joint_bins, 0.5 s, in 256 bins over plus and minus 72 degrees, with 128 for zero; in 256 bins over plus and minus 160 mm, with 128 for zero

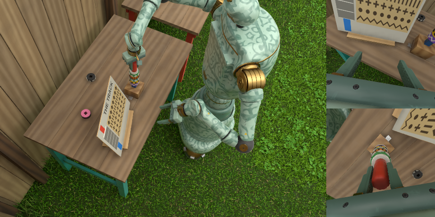R joints 110 14 -113 76 133 -88 150, 548 -68 970, 0 1 -100, 92 39 0, 29. L joints 6 44 -28 135 30 -71 -126, 443 199 884, 75 -24 -62, -31 -95 -1, 80. Torso joints 316. Base. Camera 668 823 2171, -17 -45 -88, -98 19 9

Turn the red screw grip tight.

128 128 128 128 129 129 131 36 128 128 128 128 128 128 128 187 128 128 128 128
